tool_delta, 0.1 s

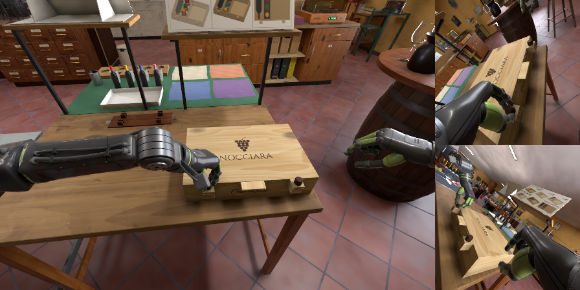R 369 368 355, -45 83 35, -64 -56 51, 14, tips 15 26 124, 15 67 126, 6 43 74, -10 40 66, -21 39 60. L -28 434 319, 2 100 -1, -68 1 -73, 12, tips 15 -33 124, 23 -61 125, 6 -60 125, -10 -43 56, -22 -42 51. Base. Head -6 42. Camera 545, 0 67 74, 100 0 0

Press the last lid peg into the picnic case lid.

R500500500500500500501t500500500i500500500m500500500r500500500l500500500 L500501509499500500488t503472489i498515494m499515492r500500500l500500500 B500500500
